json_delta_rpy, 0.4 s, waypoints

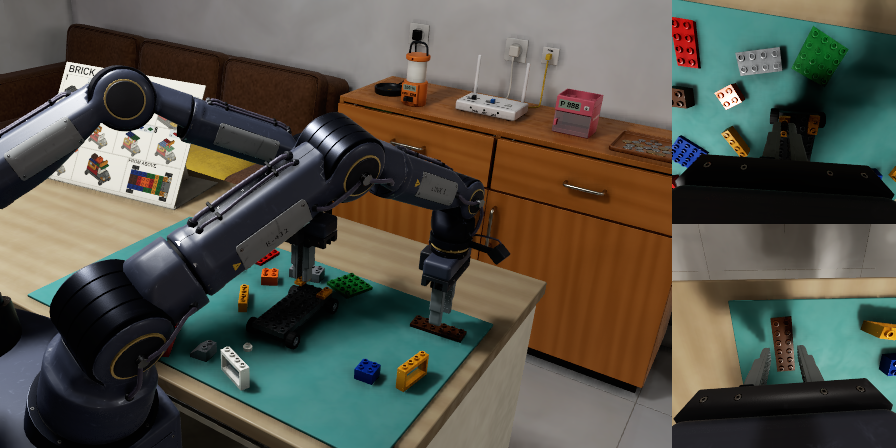R 618 -377 46, -1 1 -100, -100 -7 1, 38. L 548 -130 70, 0 0 -100, 5 -100 0, 9. Base. Camera -393 -779 719, 77 47 -43, 54 -84 5

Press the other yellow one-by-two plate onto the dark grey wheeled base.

{"right": {"position": {"x": -0.1, "y": 1.1, "z": 0.9}, "rotation": {"roll": -0.2, "pitch": -0.3, "yaw": 0.0}}, "left": {"position": {"x": 1.2, "y": -2.1, "z": -1.0}, "rotation": {"roll": -0.2, "pitch": -0.2, "yaw": -0.1}, "grip": 0.00}, "base": {"forward": -0.1, "left": 0.1, "turn_left": 0.0}}
